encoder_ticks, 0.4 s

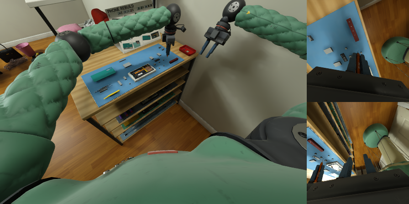R joints 74 79 -68 111 -61 93 -81, 614 -455 158, -21 45 -87, -91 -41 0, 34. L joints 87 -1 -84 77 84 -94 -24, 770 -284 104, 1 0 -100, -98 19 -1, 12. Torso joints 581. Base. Camera 132 -25 508, 54 -13 -83, -24 -97 0
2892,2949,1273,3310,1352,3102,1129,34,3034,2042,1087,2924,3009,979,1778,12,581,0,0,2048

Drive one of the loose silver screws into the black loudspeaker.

2893,2950,1274,3309,1354,3104,1129,34,3026,2112,1096,3008,3016,966,2202,0,578,0,0,2048
